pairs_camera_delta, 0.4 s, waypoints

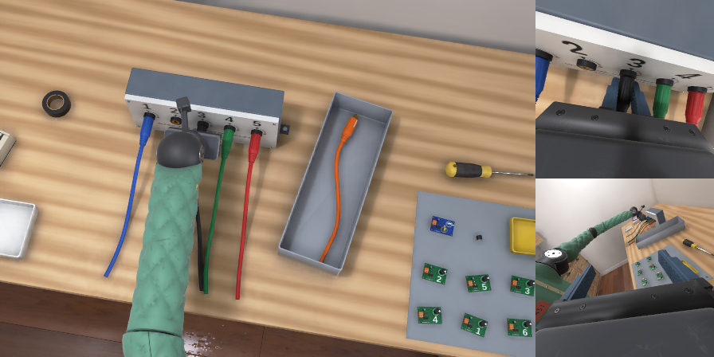R 789 209 946, -98 -14 14, 20 -77 60, 110. L -146 -96 1315, 8 -25 97, 99 15 -5, 21. Camera 1280, 2 -34 -94

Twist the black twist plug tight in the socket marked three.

R: position x=-1 y=+0 z=+0 rotation rx=+0.1 ry=+0.0 rz=+0.0 | L: position x=-2 y=+0 z=+0 rotation rx=+3.0 ry=-15.8 rz=+6.3 grip=-11
